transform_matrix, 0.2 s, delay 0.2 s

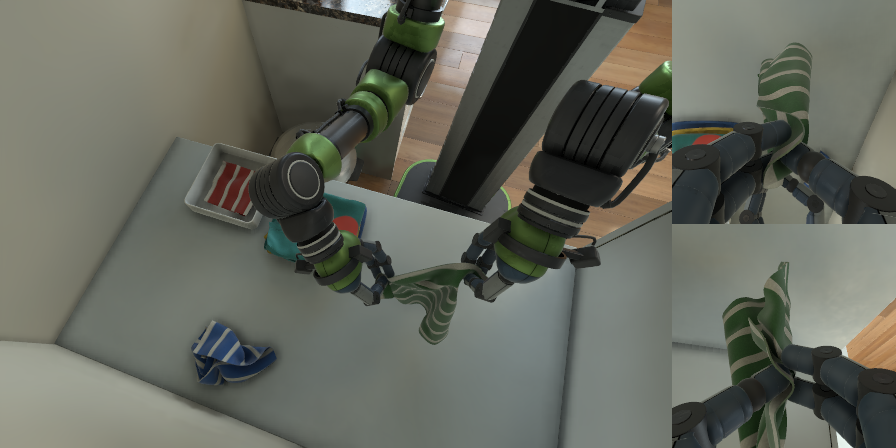R 566 -124 254, -22 54 -82, -89 -45 -6, 0, tips 0 -5 141, 12 7 145, -12 6 144. L 533 -9 339, 18 -15 -97, 97 16 16, 0, tips 0 4 145, 12 -4 146, -12 -4 148. Base. Camera 709 -109 831, -32 -20 -93, -43 90 -5
right matrix: 0.398 -0.891 -0.220 0.566 -0.714 -0.451 0.536 -0.124 -0.577 -0.057 -0.815 0.254; gripper: 0.000; thumb: 0.000 -0.005 0.141; index: 0.012 0.007 0.145; middle: -0.012 0.006 0.144
left matrix: -0.136 0.974 0.182 0.533 0.975 0.164 -0.150 -0.009 -0.176 0.157 -0.972 0.339; gripper: 0.000; thumb: 0.000 0.004 0.145; index: 0.012 -0.004 0.146; middle: -0.012 -0.004 0.148
base: 0.000 0.000 0.000

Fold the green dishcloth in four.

right matrix: 0.342 -0.890 -0.303 0.550 -0.582 -0.454 0.675 -0.103 -0.738 -0.055 -0.673 0.233; thumb: 0.000 0.015 0.130; index: 0.012 -0.011 0.136; middle: -0.012 -0.010 0.135
left matrix: -0.130 0.972 0.196 0.527 0.989 0.142 -0.048 -0.016 -0.074 0.187 -0.980 0.355; thumb: 0.000 -0.026 0.125; index: 0.012 0.019 0.133; middle: -0.012 0.022 0.133
